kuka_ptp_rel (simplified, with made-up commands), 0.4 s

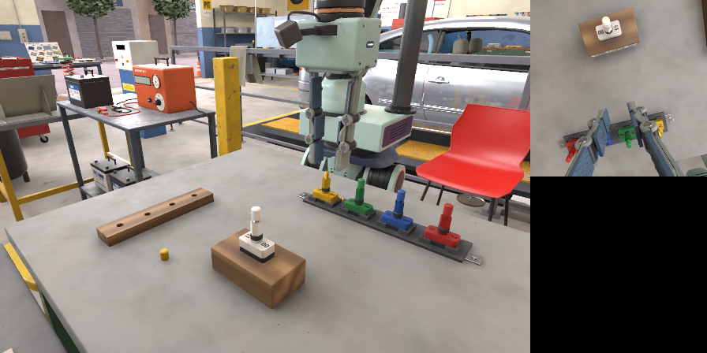R joints -53 34 -36 85 21 69 14, 503 258 1036, -1 0 -100, 0 -100 0, 33. Torso joints 358. Base. Camera 917 512 1201, -67 -63 -39, -68 73 -1

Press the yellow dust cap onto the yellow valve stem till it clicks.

PTP_REL {A1 12.17, A2 7.50, A3 1.78, A4 -12.07, A5 2.20, A6 4.55, A7 -7.29}
